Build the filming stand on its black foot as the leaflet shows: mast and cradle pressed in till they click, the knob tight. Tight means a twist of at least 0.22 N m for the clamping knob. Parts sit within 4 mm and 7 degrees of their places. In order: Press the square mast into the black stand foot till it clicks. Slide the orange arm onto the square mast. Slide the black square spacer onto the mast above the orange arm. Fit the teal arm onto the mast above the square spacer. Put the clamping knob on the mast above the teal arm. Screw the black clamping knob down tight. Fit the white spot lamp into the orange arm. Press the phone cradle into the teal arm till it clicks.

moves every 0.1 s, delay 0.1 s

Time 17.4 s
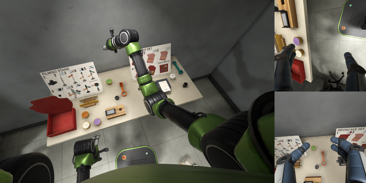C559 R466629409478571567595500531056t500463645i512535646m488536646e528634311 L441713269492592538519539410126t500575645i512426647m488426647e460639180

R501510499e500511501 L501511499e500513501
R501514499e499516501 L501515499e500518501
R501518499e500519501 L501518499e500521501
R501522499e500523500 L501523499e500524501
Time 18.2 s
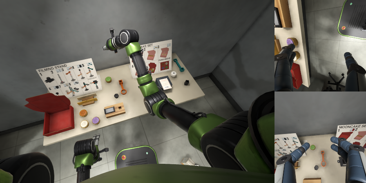C559 R466630409479571567595500531056t500463645i512535646m488536646e529634310 L441714269492592538519539410126t500575645i512426647m488426647e460639180

R500530499e500529499 L501530499e500529502
R500527499e500528500 L501527499e500529501
R500527499e500528501 L501527499e500529501
R501528499e500528500 L501529499e500529501
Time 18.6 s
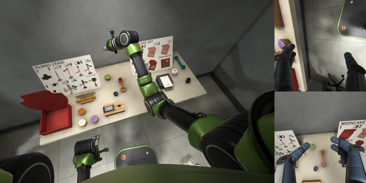C559 R466631409479571567595500531056t500463645i512535646m488536646e529634310 L441715269492592538519539410126t500575645i512426647m488426647e460640180

R501527499e500528500 L500528499e500529501
R501528499e500528500 L500528500e500529501
R501526499e500528500 L500526500e500529501
R501527499e500528500 L501527499e499529501
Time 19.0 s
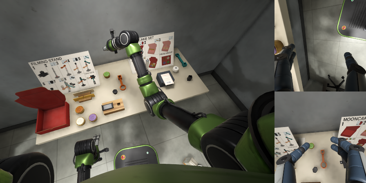C559 R466631409479571567595500531056t500463645i512535646m488536646e529634310 L441715269492592538519539410126t500575645i512426647m488426647e460640180

R501528499e500528500 L501529499e499529501
R501528499e500528500 L501529499e500529501
R501527498e500528500 L501527499e500529501
R501528499e500528500 L500528499e500529501
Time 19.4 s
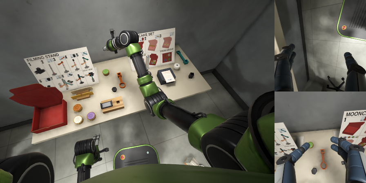C559 R466631409479571567595500531056t500463645i512535646m488536646e529634310 L441715269492592538519539410126t500575645i512426647m488426647e460640180

R501527499e500528500 L500527499e500529501
R500527499e500528501 L500527499e500529501
R500527499e500528500 L501528500e500529501
R500527499e500528500 L501528499e500529501
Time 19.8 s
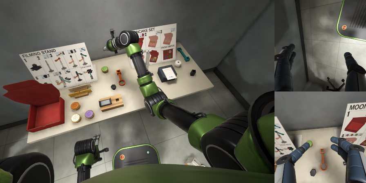C559 R466631409479571567595500531056t500463645i512535646m488536646e529636310 L441715269492592538519539410126t500575645i512426647m488426647e460641180

R501527499e500528500 L501527499e500529501
R501528499e500528500 L500528499e500529501
R501527499e500528500 L500527499e500529501
R501527499e500528500 L500528500e500529501
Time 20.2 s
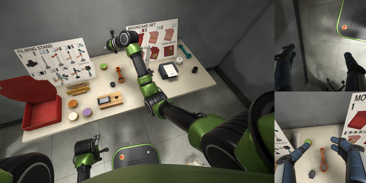C559 R466631409479571567595500531056t500463645i512535646m488536646e529634310 L441715269492592538519539410126t500575645i512426647m488426647e460640180

R501528499e500528500 L501529500e499529501
R501527499e500528500 L501528500e499528501
R501527499e500527500 L501527499e500528500
R500527499e500527500 L500527499e500528500
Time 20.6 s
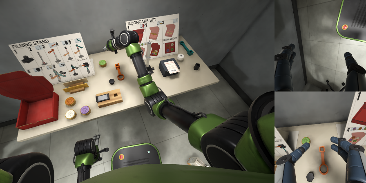C559 R466631409479571567595500531056t500463645i512535646m488536646e529634310 L441715269492592538519539410126t500575645i512426647m488426647e460640181

R500527499e500527500 L500527499e500528500
R500526499e500527500 L500527499e500528501
R501525499e500527501 L501526499e500528500
R501527499e500528500 L501527499e500529501
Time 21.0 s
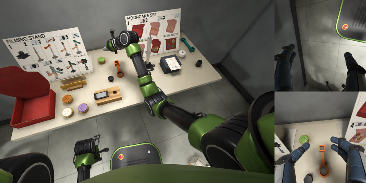C559 R466631409479571567595500531056t500463645i512535646m488536646e529634310 L441715269492592538519539410126t500575645i512426647m488426647e460640181

R501527499e500528500 L501527499e500529500
R501527499e500528500 L500528500e500529501
R501527499e500528500 L500528500e500528501
R500527499e500527500 L500527500e500528501
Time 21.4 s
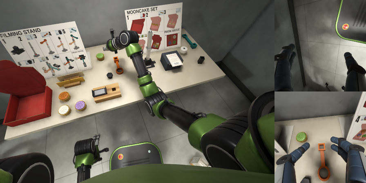C559 R466631409479571567595500531056t500463645i512535646m488536646e529634310 L441715269492592538519539410126t500575645i512426647m488426647e460640180

R500526499e500527500 L500526499e500528500
R500524499e499526501 L501524499e500528500
R501520499e499525503 L501521499e500527499
R501516499e499520502 L501517499e500522500
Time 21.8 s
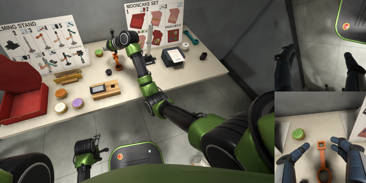C559 R466631409479571567595500531056t500463645i512535646m488536646e529634310 L441715269492592538519539410126t500575645i512426647m488426647e460640180

R501511499e499514502 L500512500e500516500
R501507499e500508501 L500508499e500509501
hold
hold
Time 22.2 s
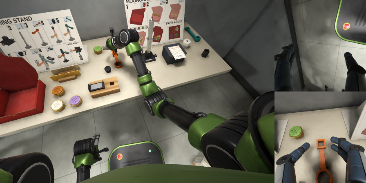C559 R466629409479571567595500531056t500463645i512535646m488536646e528634311 L441713269492592538519539410126t500575645i512426647m488426647e460639180

hold
hold
R500502499
R500504499
hold
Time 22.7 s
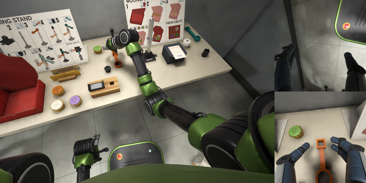C559 R466629409479571567595500531056t500463645i512535646m488536646e528634311 L441713269492592538519539410126t500575645i512426647m488426647e460639180

hold
hold
hold
hold
R500508502
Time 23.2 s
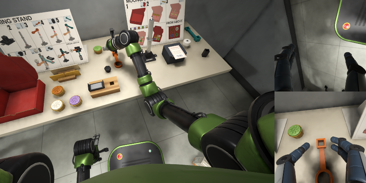C559 R466630409479571567595500531056t500463645i512535646m488536646e529634310 L441713269492592538519539410126t500575645i512426647m488426647e460639180

R499517505
R498525507
R498528508
R498527508
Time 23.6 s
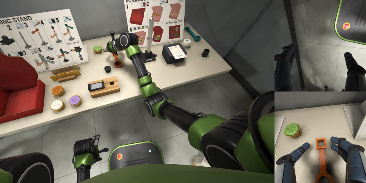C559 R465636411479571567595500531056t500463645i512535646m488536646e529635310 L441713269492592538519539410126t500575645i512426647m488426647e460639180

R499525507500499500500
R499517505
hold
hold
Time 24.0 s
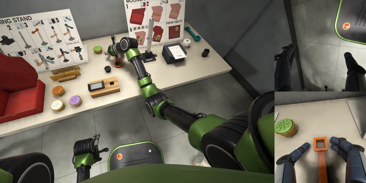C559 R465643413478571567595500531056t500463645i512535646m488536646e530635309 L441713269492592538519539410126t500575645i512426647m488426647e460639180

hold
hold
Rt500508500i500492500m500492500
Rt500512500i500488500m500488500
Rt500512500i500488500
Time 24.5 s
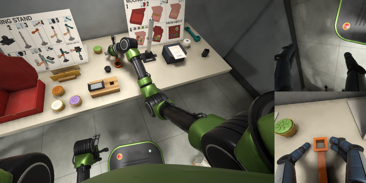C559 R465643413478571567595499531054t500464646i512534646m488535646e529635310 L441713269492592538519539410126t500575645i512426647m488426647e460639180

Rt500507500i500490500m500488500
Rt500505500i500496500m500495500
Rt500501500i500501500m500495500
Rt500506498i500495499m500496499
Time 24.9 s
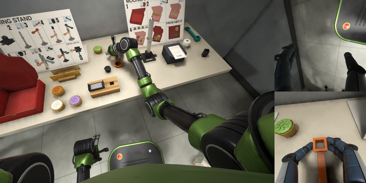C559 R465643414478571567595499531032t500475646i512523647m488524647e529635310 L441713269492592538519539410126t500575645i512426647m488426647e460639180

Rt500519493i500484495m500486496
Rt500529487i500475491m500477492
Rt500529486i500474490m500476491
R500496499t500531484i500472488m500473489
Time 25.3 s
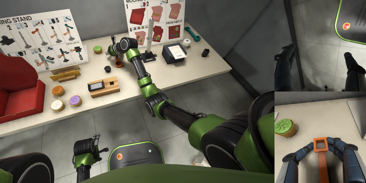C559 R465643414478571567595499531028t500478644i512523647m488524646e529635310 L441713269492592538519539410126t500575645i512426647m488426647e460639180

R500487499i500471488
R503472498500502501500
R507455497500506501500t500525488i500475490m500477491
R515444495500513501500t500521491i500478492m500480493
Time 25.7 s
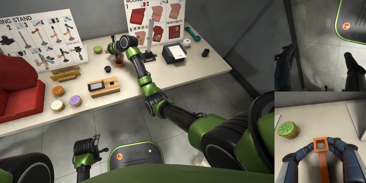C559 R465639413479571567595500530028t500479644i512523646m488524646e529634310 L441713268492592538519539410126t500575645i512426647m488426647e460639180

R523438494500522500500
R530437493500528500500
R534437492500532500500t500523490i500477491m500479492
R536437491500533501500t500526488i500474490m500476491
